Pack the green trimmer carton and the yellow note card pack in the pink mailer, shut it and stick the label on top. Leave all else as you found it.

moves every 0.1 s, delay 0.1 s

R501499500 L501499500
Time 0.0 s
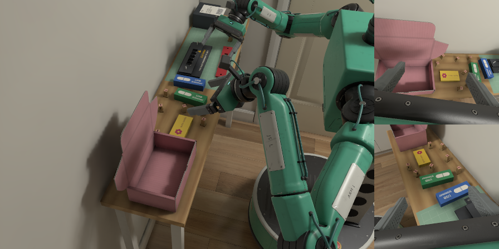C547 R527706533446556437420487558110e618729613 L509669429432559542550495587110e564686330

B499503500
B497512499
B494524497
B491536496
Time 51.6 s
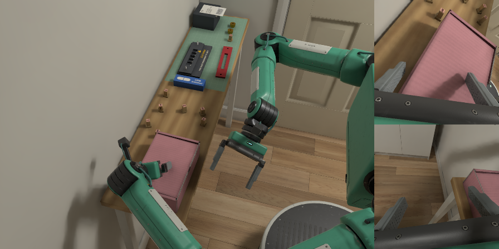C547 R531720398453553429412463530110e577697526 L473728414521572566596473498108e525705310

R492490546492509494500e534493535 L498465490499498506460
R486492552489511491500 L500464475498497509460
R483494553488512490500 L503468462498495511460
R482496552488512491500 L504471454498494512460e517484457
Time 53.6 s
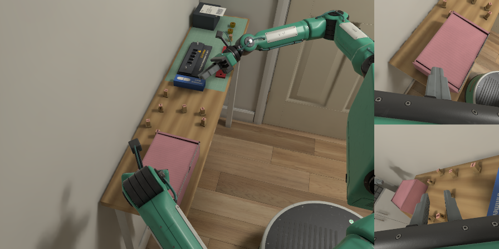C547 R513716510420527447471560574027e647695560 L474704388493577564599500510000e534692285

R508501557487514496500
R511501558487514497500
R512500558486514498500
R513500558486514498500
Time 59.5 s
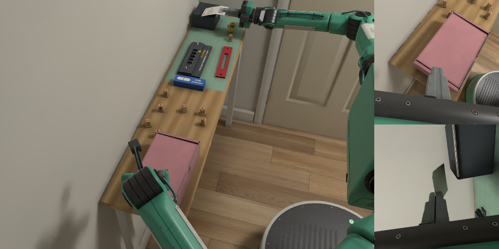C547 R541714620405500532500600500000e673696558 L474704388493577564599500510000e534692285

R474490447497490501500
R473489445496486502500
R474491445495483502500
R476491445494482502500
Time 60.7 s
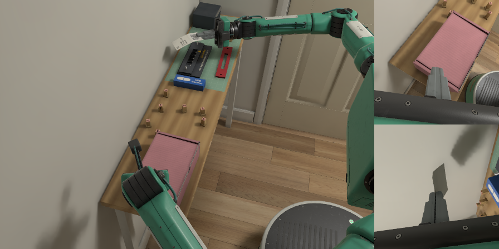C547 R509703552406498467504599484000e653693561 L474704388493577564599500510000e534692285

R483489442501481498500
R485491443502482497500
R486491444502482497500
R487491444503483497500
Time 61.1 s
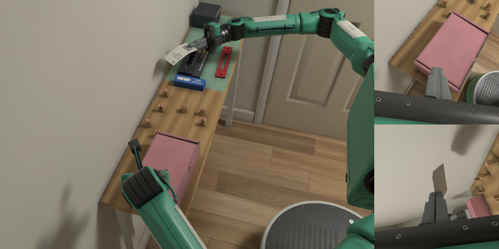C547 R501700529418502443511598487000e640692560 L474704388493577564599500510000e534692285

R488492443504483497500e459491493
R489493442505484496500e460487492
R490494443506485496500
R491495443508485497500
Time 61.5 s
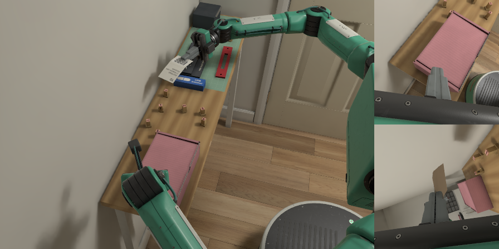C547 R496697505434509425518598496000e625688558 L474704388493577564599500510000e534692285

R491497443508486497500
R492499443509487497500
R493500443510488497500
R494501444511489497500
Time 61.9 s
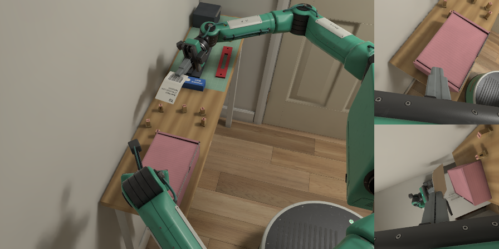C547 R492696481451521415522597512000e609683552 L474704388493577564599500510000e534692285

R494502444512490497500e460478477
R495503446512491498500e462476474 Le499500502
R496504446513492499500e463477472
R496507445513493500500e464476469
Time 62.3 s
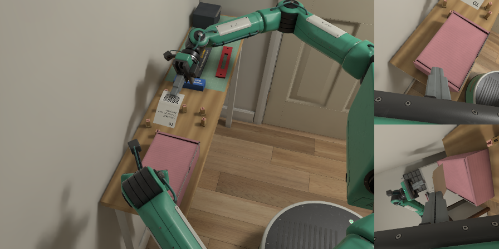C547 R489697460464536414523593529000e593674543 L473704388493577564599500510000e535691285

R496507446513494500500e465475466
R496507446512495501500
R497507449510497501500
R498506459506499501500
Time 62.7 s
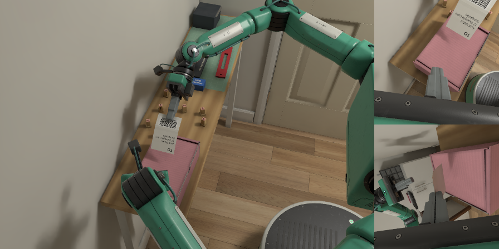C547 R486700434473553420519585550000e579664530 L473704387493577564599500510000e535692285

R499504470
R500501485
R501500496500500500500
hold
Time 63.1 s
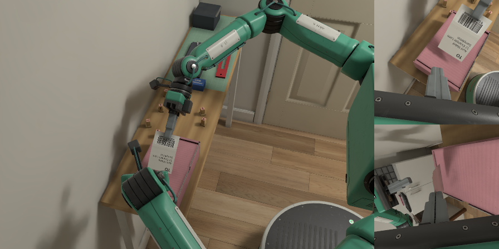C547 R485703421474557422518582554000e572660521 L473704387493577564599500510000e535692285

hold
hold
hold
R501499502
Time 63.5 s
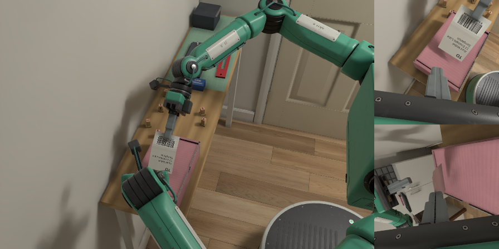C547 R485703421474557422518582554000e572660521 L473704387493577564599500510000e535692285

R502500503
hold
hold
hold
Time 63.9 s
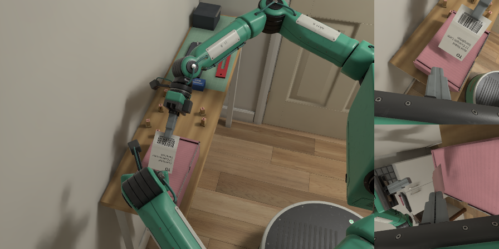C547 R485703421474557422518582554000e573660522 L473704387493577564599500510000e535692285

R502507502 L503503506
R502516504 L505508512
R503528506 L508514521
R503535507 L510518527
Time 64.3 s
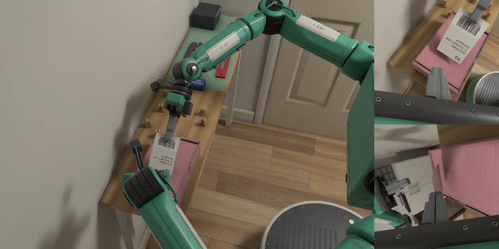C547 R485706422474557422518582554000e573662522 L474706390493576564599500510000e534692286

R504534507 L512521531
R503527506 L512522532
R503519504 L511521528
R502513503 L509519522
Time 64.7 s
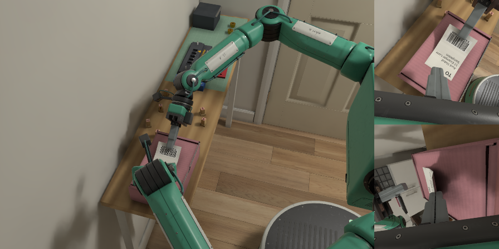C547 R486720424474557422518582554000e573671524 L478715402494577564599500510000e532697291

R502507502 L506516514
L503514507
R501502501 L502514503
L501512501
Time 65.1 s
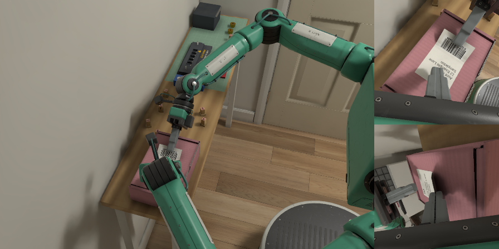C547 R486723425473557422517582554000e573673524 L481722408493577564599500510000e531700294

L500508500
R501501501500500498516 L500506500
R501500501
R501497501 L500504500499500500500
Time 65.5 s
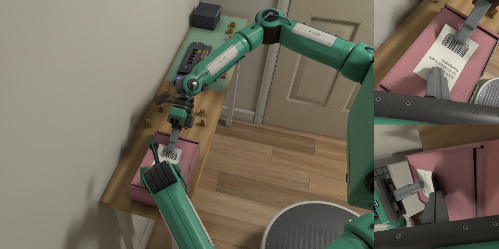C547 R486723425473557422517582554008e573674524 L481725408493576565599500510000e531702294

R501497503501500499500
R502494505
R504488511
R506483516 L501503500
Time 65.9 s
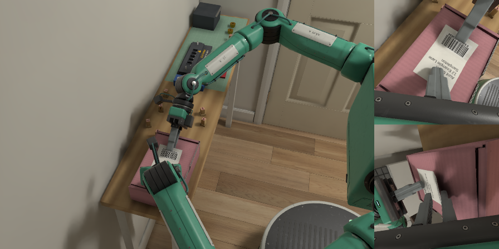C547 R486722425474557422518582554016e573673525 L481725408493576565599500510000e531702294

R508476521 L502497503
R510469524 L503491507
R515462526501501501500 L506490516
R522461526503501503540e526471520 L509493522
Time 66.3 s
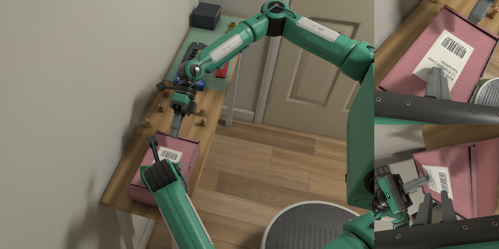C547 R489713434474557422518582554016e579668530 L481725410494577564599500510000e530701295

R530465523505503505540 L509501520
R537470517507504506540 L506506513
R542475511508505508520 L503508505
R545478507509506509500 L501508501
